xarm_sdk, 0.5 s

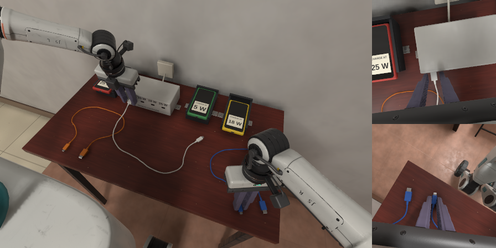R 319 -352 16, -16 -7 -98, -40 92 0, 14. L 542 129 51, 18 1 -98, 2 -100 -1, 30. Base. Camera 111 -233 605, 58 17 -80, 34 -94 4
right.set_servo_cartesian([319.3, -351.7, 16.4, -179.8, -10.1, -156.3])
right.set_gripper_position(93)
left.set_servo_cartesian([542.1, 128.8, 50.8, -179.4, -10.3, 0.8])
left.set_gripper_position(198)
base.move(0.0, 0.0, 0.0)

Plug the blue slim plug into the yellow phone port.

right.set_servo_cartesian([320.7, -350.1, 25.3, -179.8, -10.1, -154.8])
right.set_gripper_position(0)
left.set_servo_cartesian([539.3, 128.8, 62.5, -179.4, -10.2, 3.1])
